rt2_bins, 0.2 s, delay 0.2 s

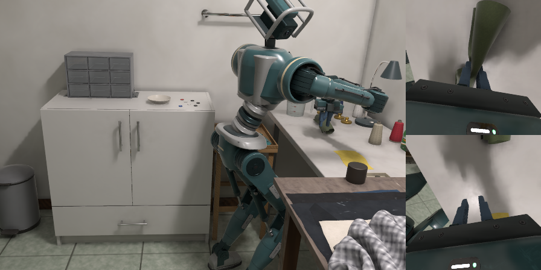R 365 -20 853, 1 0 -100, 95 -30 1, 24. L 516 150 792, -25 8 -96, 92 -29 -26, 13. Base. Camera -842 -1400 1416, 36 87 -35, 93 -37 4

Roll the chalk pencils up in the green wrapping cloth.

0 128 128 128 128 128 128 199 130 127 127 131 136 128 234 128 128 128
